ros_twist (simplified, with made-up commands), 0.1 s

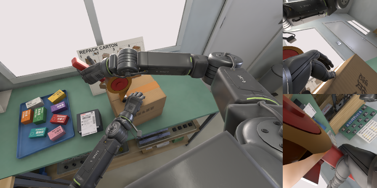R 559 -9 1207, 92 32 -20, -38 85 -36, 16, tips -11 -6 99, 14 24 72, 4 23 68, -8 19 65, -17 28 69. L 445 -198 1032, 50 -63 -60, -36 47 -80, 11, tips 13 -29 104, 18 -53 106, 4 -53 105, -10 -54 102, -24 -54 92. Base. Head -26 53. Camera 114 -33 1573, 54 -26 -80, -44 -90 0

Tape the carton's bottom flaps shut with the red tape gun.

right_twist: {linear: {x: 0.000, y: 0.000, z: 0.000}, angular: {x: 0.00, y: 0.00, z: 0.00}}
right_gripper: {position: 0.001}
right_thumb: {thumb_x: 0.000, thumb_y: 0.000, thumb_z: 0.000}
right_index: {index_x: 0.000, index_y: 0.000, index_z: 0.000}
right_middle: {middle_x: 0.000, middle_y: 0.000, middle_z: 0.000}
right_ring: {ring_x: 0.000, ring_y: 0.000, ring_z: 0.000}
right_little: {little_x: 0.000, little_y: 0.000, little_z: 0.000}
left_twist: {linear: {x: 0.000, y: 0.000, z: 0.000}, angular: {x: 0.00, y: 0.00, z: 0.00}}
left_gripper: {position: 0.027}
left_thumb: {thumb_x: 0.000, thumb_y: 0.000, thumb_z: 0.000}
left_index: {index_x: 0.000, index_y: 0.000, index_z: 0.000}
left_middle: {middle_x: 0.000, middle_y: 0.000, middle_z: 0.000}
left_ring: {ring_x: 0.000, ring_y: 0.000, ring_z: 0.000}
left_little: {little_x: 0.000, little_y: 0.000, little_z: 0.000}
cmd_vel: {linear: {x: 0.000, y: 0.000}, angular: {z: 0.00}}
head: {pan: 0.00, tilt: 0.00}
